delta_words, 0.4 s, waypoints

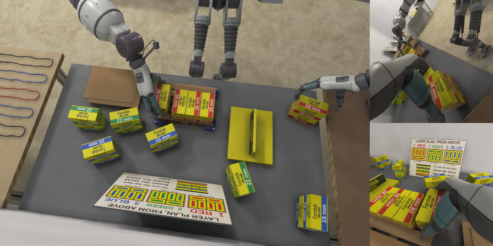R -90 921 493, 50 86 -6, -13 0 -99, 118, tips 21 -8 152, 30 134 151, 6 127 154. L 556 882 458, -9 97 -24, 92 -1 -38, 119, tips 22 23 147, 30 -139 148, 6 -140 149. Camera 1037, 1 93 38, 100 -1 0

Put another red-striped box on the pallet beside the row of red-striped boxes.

R right 18 down 28 tipnear 1 close 15t499516502i499476506m500482501 L right 2 down 41 away 2 tipaway 0t500500500i500500500m499499500
